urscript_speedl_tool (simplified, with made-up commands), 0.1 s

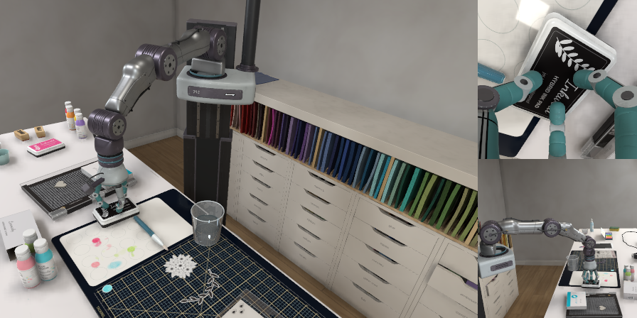R -287 556 706, -1 100 -3, -66 1 75, 32, tips 0 -22 123, 20 11 123, -20 11 123. Camera 597, 4 49 87, 100 -8 0

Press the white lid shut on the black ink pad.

speedl(in_tool([-0.006, 0.005, 0.031, 0.00, 0.00, 0.00]), a=5)
rq_move(188)
set_thumb([0.000, 0.000, 0.000])
set_index([0.000, 0.000, 0.000])
set_middle([0.000, 0.000, 0.000])
